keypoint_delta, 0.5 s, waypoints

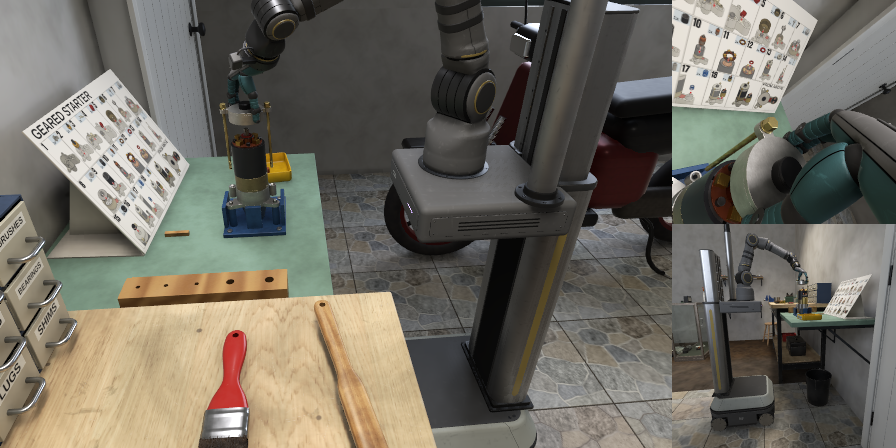R -177 306 904, 0 100 0, -65 0 76, 62, tips 13 2 105, 20 78 107, 6 76 105. Base. Camera 1379, 0 53 85, 100 0 0

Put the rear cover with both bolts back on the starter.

R496518503493498506514501485t500523498i500496500m500483497 B500500500
